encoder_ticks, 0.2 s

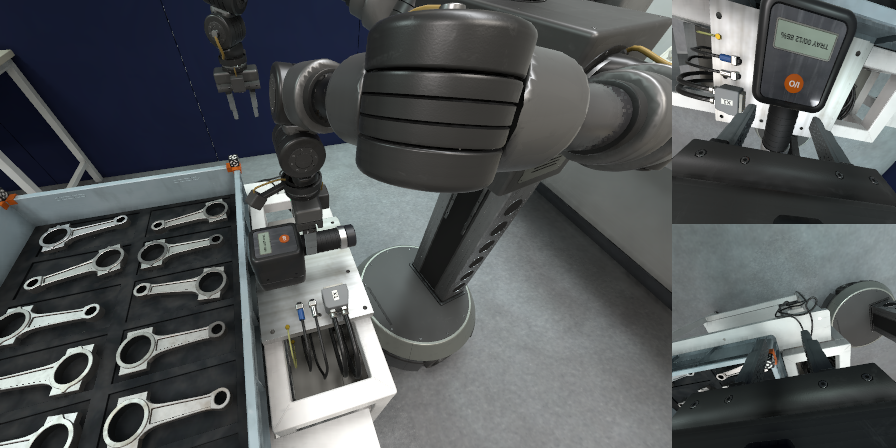R joints 123 56 -127 107 -76 14 -122, 474 -436 232, 0 0 -100, -98 18 0, 47. L joints 105 3 -109 102 -69 11 -3, 469 30 180, 0 0 -100, -18 -98 0, 75. Torso joints 688. Base. Camera 582 393 632, -30 -60 -75, -90 43 1
3443,2684,602,3271,1184,2209,658,47,3242,2086,803,3208,1265,2172,2019,75,688,0,0,2048

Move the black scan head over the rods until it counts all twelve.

3443,2684,602,3271,1184,2209,658,47,3199,2079,780,3195,1281,2129,2015,75,688,0,0,2048
